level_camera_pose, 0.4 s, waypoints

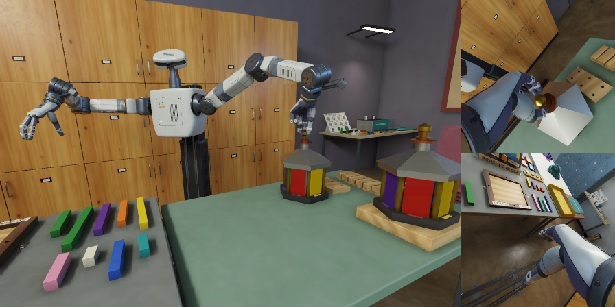R -764 85 889, 0 100 0, -35 0 -94, 96, tips 15 -12 123, 21 106 124, 4 106 125, -13 107 122, -28 104 102. L 292 105 856, 0 100 0, 6 0 -100, 36, tips 15 -21 124, 24 -73 126, 6 -72 125, -10 -40 66, -21 -39 60. Base. Camera 368, -1 21 98, 100 4 0
R309521472500600500465500406096t500500500i500500500m500500500r500500500l500500500 L573526464500600500506500400036t500500500i500500500m500500500r500500500l500500500 B500500500

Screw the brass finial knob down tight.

L573526464500600500506500400027t500495500i500506500m500505500r500500499l499500500
